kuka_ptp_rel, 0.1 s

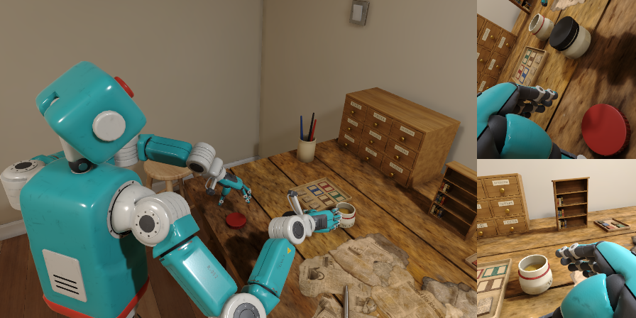R joints -20 43 39 116 18 -43 101, 336 -418 856, 87 11 -49, 19 -97 12, 63, tips 10 -8 81, 14 70 82, 3 70 83, -8 70 80, -19 69 67. L joints 94 -11 -93 77 67 -55 34, 326 -192 835, 1 1 -100, -49 87 0, 63, tips 10 8 81, 14 -69 82, 2 -70 83, -8 -70 81, -19 -69 68. Torso joints 252. Camera -308 -426 1403, 80 28 -54, 32 -95 -1

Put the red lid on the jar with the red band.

R: PTP_REL {A1 3.65, A2 5.85, A3 -4.30, A4 -9.82, A5 4.56, A6 5.45, A7 -1.15}
L: PTP_REL {A1 -0.03, A2 0.00, A3 0.21, A4 0.08, A5 -0.12, A6 -0.20, A7 -0.02}
SET_torso({t1 -1.2})
